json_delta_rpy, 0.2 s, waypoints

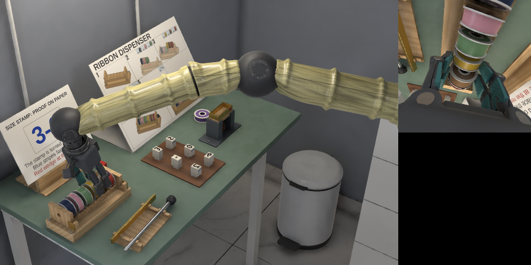R 1004 -295 79, -16 -21 -96, 80 -60 0, 56. Camera 754 986 1153, -2 -81 -58, -100 3 0

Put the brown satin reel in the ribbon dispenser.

{"arm": {"position": {"x": 0.1, "y": -0.5, "z": -12.4}, "rotation": {"roll": -0.2, "pitch": 0.5, "yaw": -0.2}, "grip": 0.46}}
